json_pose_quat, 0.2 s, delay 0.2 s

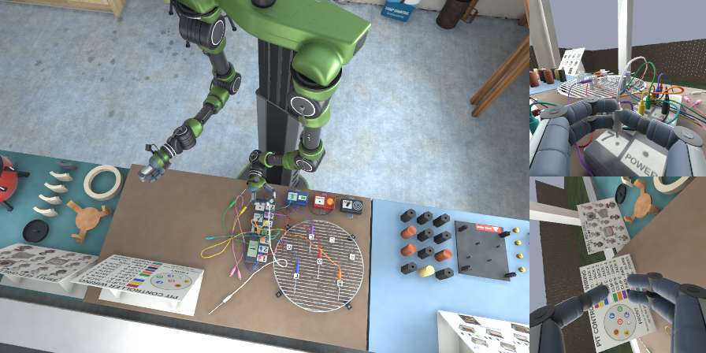R 550 -199 1157, 81 -15 -57, -58 -7 -81, 22, tips 0 -20 129, 12 20 131, -12 19 131. L 265 205 937, 40 92 1, 91 -40 -10, 3, tips 0 10 126, 12 -9 129, -12 -11 130. Base. Camera 676 509 2389, -32 -25 -91, -61 79 0
{"right": {"position": [0.550, -0.199, 1.157], "rotation": [0.262, -0.625, 0.628, -0.383], "gripper": 0.022, "thumb": [0.000, -0.020, 0.129], "index": [0.012, 0.020, 0.131], "middle": [-0.012, 0.019, 0.131]}, "left": {"position": [0.265, 0.205, 0.937], "rotation": [0.419, -0.608, -0.356, -0.573], "gripper": 0.003, "thumb": [0.000, 0.010, 0.126], "index": [0.012, -0.009, 0.129], "middle": [-0.012, -0.011, 0.130]}, "base": [0.000, 0.000, 0.000]}

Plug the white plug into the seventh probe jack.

{"right": {"rotation": [0.262, -0.625, 0.628, -0.382], "index": [0.012, 0.021, 0.131]}, "left": {"position": [0.264, 0.205, 0.933], "rotation": [0.418, -0.606, -0.357, -0.575], "gripper": 0.000, "thumb": [0.000, 0.002, 0.121], "index": [0.012, -0.001, 0.125], "middle": [-0.012, -0.002, 0.125]}}
